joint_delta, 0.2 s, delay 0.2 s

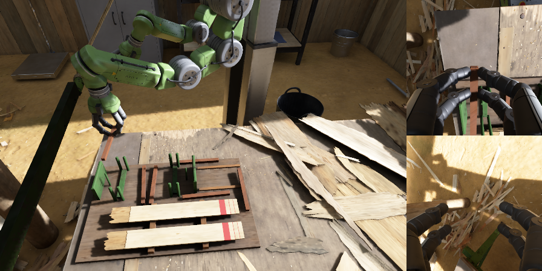R joints -27 -44 76 86 122 111 -22, 466 -113 865, 55 -14 -82, -83 -17 -52, 73, tips 18 -45 147, 18 44 146, -18 44 146, -18 -44 146. L joints 12 4 59 55 107 164 77, 524 287 857, 0 0 -100, -96 30 0, 7, tips 18 11 146, 18 -12 145, -18 -12 145, -18 11 146. Torso joints 618. Base. Camera 413 994 1438, -21 -69 -69, -95 30 0

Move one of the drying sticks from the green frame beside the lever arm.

R499501500498499501500501t500500500i500500500m500500500r500500500 L409503349635545453662493t500490496i500513494m500513494r500487494 B500500500
